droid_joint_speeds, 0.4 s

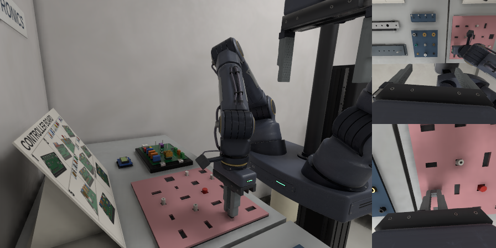R joints -34 61 12 85 -32 53 59, 415 126 23, 0 0 -100, 10 -99 0, 14. L joints -11 4 -4 81 -20 98 4, 392 291 357, 0 0 -100, 0 -100 0, 110. Torso joints 530. Base. Camera 686 510 347, -35 -91 -21, -94 35 1

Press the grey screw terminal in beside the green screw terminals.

[0.19, -0.37, 0.06, 0.28, 0.00, 0.06, -0.12, 1.00, 0.00, 0.00, 0.00, 0.00, 0.00, 0.00, 0.00, 0.00, 0.001, 0.000, 0.000, 0.000]
